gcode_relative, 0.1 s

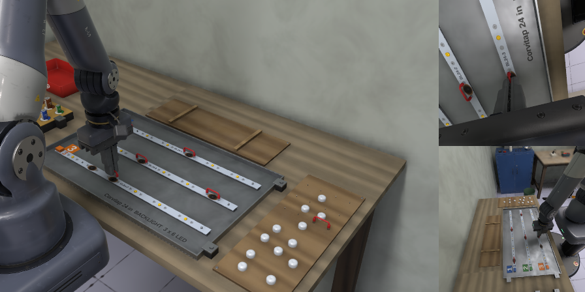R 330 91 36, 1 1 -100, -100 1 -1, 2. Base. Camera -195 -599 640, 67 50 -55, 60 -80 1

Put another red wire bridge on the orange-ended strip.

G91 G1 X0.3 Y0.4 Z-2.3 A0.0 B0.0 C0.0 S0.0
